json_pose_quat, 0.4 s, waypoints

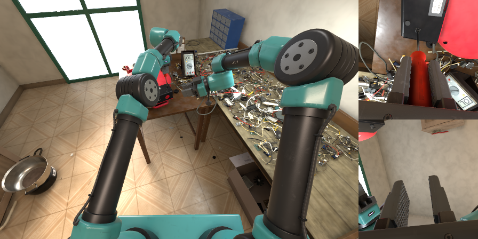R 642 -36 281, 8 92 -38, -100 9 0, 29. L 848 78 276, 13 -5 -99, 90 43 10, 21. Camera 47 -1 739, 66 -1 -75, -1 -100 0
{"right": {"position": [0.642, -0.036, 0.281], "rotation": [0.411, -0.560, 0.614, 0.374], "gripper": 0.029}, "left": {"position": [0.848, 0.078, 0.276], "rotation": [0.068, 0.533, 0.843, 0.016], "gripper": 0.021}}

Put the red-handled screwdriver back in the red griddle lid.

{"right": {"position": [0.642, -0.036, 0.280]}, "left": {"position": [0.850, 0.079, 0.276], "rotation": [0.067, 0.539, 0.839, 0.015], "gripper": 0.000}}
